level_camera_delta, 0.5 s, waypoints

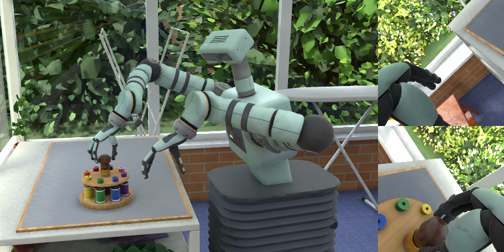R -276 479 1410, 0 100 0, -90 0 -44, 42, tips 13 11 105, 20 66 105, 5 66 105. L -65 422 1128, 0 100 0, 97 0 23, 81, tips 13 10 103, 18 -89 104, 3 -90 105. Base. Camera 634, 0 25 97, 100 0 0

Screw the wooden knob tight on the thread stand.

R499501501500383499496t500503500i500497500m501497500 L500500500500500500500 B500500500
